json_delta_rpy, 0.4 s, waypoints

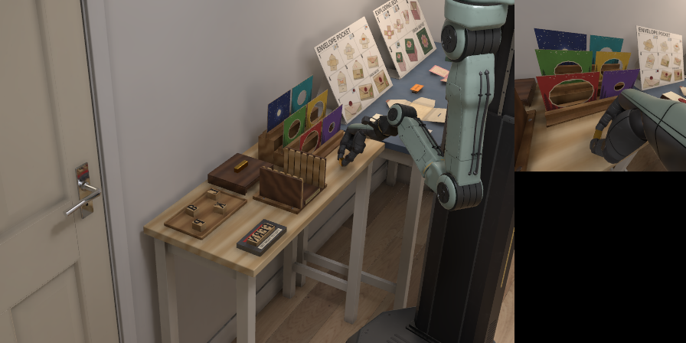R 9 -416 37, 41 -23 -88, -48 -88 0, 6, tips 20 37 148, 21 72 150, 8 52 83, -13 48 74. Base. Camera 1650 863 1181, -60 -62 -50, -72 70 1

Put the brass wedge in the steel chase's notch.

{"arm": {"position": {"x": 0.0, "y": 0.2, "z": 18.4}, "rotation": {"roll": 0.0, "pitch": 0.0, "yaw": 0.1}, "grip": 0.00, "thumb": {"thumb_x": 0.9, "thumb_y": 7.2, "thumb_z": -1.8}, "index": {"index_x": 0.8, "index_y": -6.9, "index_z": -2.3}, "middle": {"middle_x": 0.0, "middle_y": 0.0, "middle_z": -5.2}, "ring": {"ring_x": 0.0, "ring_y": 1.3, "ring_z": -3.9}}}
